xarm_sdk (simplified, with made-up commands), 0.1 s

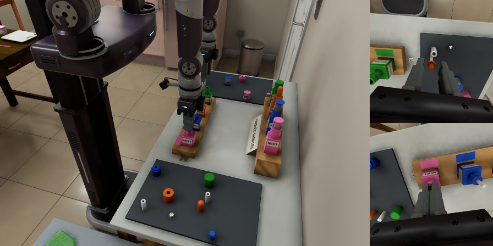R 348 -131 97, -1 0 -100, 1 100 0, 4. L 316 253 87, 0 0 -100, 13 99 0, 31. Base. Camera 524 -780 646, -22 75 -62, 96 29 1
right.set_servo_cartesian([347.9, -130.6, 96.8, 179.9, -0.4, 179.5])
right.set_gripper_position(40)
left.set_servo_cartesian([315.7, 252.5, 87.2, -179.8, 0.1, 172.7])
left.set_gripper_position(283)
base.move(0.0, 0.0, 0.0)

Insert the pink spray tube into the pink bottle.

right.set_servo_cartesian([348.7, -130.3, 99.5, 179.9, 0.1, 179.5])
right.set_gripper_position(0)
left.set_servo_cartesian([315.2, 252.7, 87.2, -179.9, 0.1, 172.7])
base.move(0.1, 0.0, 0.0)
